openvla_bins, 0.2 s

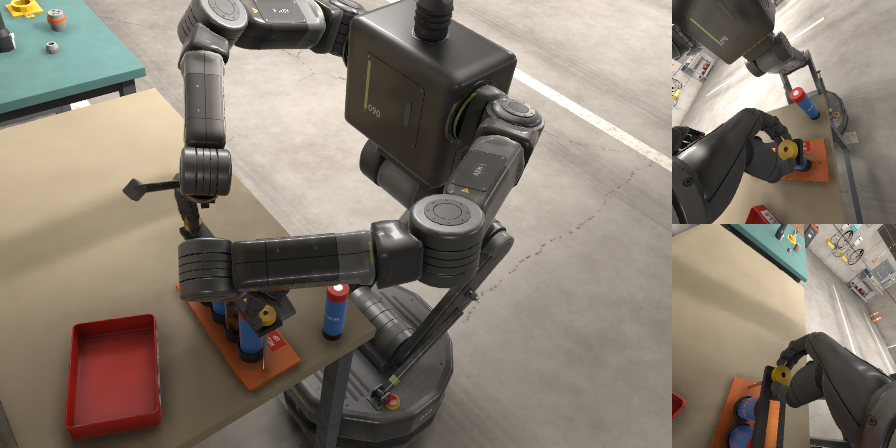R -258 -4 1047, -8 71 70, -37 -67 64, 23, tips 16 28 124, 23 65 124, 6 67 124, -10 40 63, -21 40 57. L -112 140 916, -8 71 70, -47 59 -66, 24, tips 15 -28 124, 24 -68 125, 6 -67 125, -10 -40 64, -21 -39 58. Base. Camera 925, 9 -71 -69

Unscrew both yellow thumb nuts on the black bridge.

128 128 128 135 71 72 20 127 129 128 128 126 128 129 127 128 128 128 127 128 128 128 129 128 128 133 70 71 22 129 126 128 128 129 128 128 129 128 128 128 127 128 127 127 128 128 128
